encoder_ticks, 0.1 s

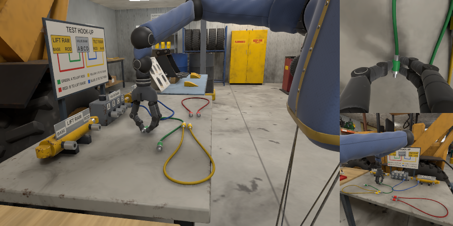R joints 103 31 -116 110 -69 4 -8, 705 -124 29, -1 0 -100, -100 8 1, 13, tips 0 -19 175, 15 17 177, -15 16 177. Torso joints 680. Base. Camera 331 758 354, 28 -92 -27, -96 -28 -2
3221,2399,733,3298,1263,2099,1954,13,0,-19,175,15,17,177,-15,16,177,680,0,0,2048

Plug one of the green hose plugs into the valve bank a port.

3239,2408,745,3298,1248,2125,1990,0,0,14,157,15,-10,165,-15,-10,165,680,0,0,2048
